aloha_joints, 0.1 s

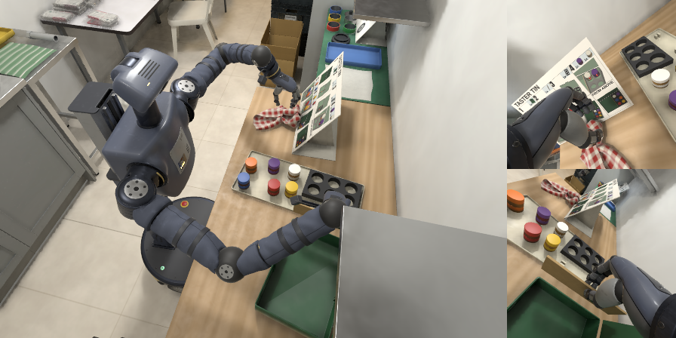R joints 74 24 -40 70 81 -94 -41, 630 -130 168, 5 -1 -100, 23 97 0, 1, tips 15 38 124, 23 54 125, 6 53 125, -10 43 56, -22 42 51. L joints 68 78 -41 127 77 -89 44, 450 329 205, 0 0 -100, -100 0 0, 40, tips 15 -19 124, 21 -74 125, 4 -75 125, -12 -75 122, -28 -77 109. Torso joints 579. Base. Camera 470 -594 1002, -10 58 -81, 99 16 0
[1.194, 1.361, -0.710, 2.210, 1.338, -1.558, 0.766, 0.42, 0.015, -0.019, 0.124, 0.021, -0.074, 0.125, 0.004, -0.075, 0.125, -0.012, -0.075, 0.122, -0.028, -0.077, 0.109, 1.284, 0.418, -0.693, 1.218, 1.414, -1.634, -0.717, 0.01, 0.015, 0.038, 0.124, 0.023, 0.054, 0.125, 0.006, 0.053, 0.125, -0.010, 0.043, 0.056, -0.022, 0.042, 0.051, 0.579, 0.000, 0.000, 0.000]

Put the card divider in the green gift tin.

[1.195, 1.360, -0.710, 2.211, 1.337, -1.560, 0.766, 0.42, 0.015, -0.019, 0.124, 0.021, -0.075, 0.125, 0.004, -0.074, 0.125, -0.012, -0.075, 0.122, -0.027, -0.077, 0.109, 1.261, 0.523, -0.644, 1.284, 1.455, -1.683, -0.741, 0.00, 0.016, 0.048, 0.121, 0.022, 0.050, 0.124, 0.005, 0.047, 0.122, -0.010, 0.042, 0.056, -0.021, 0.042, 0.051, 0.580, 0.000, 0.000, 0.000]
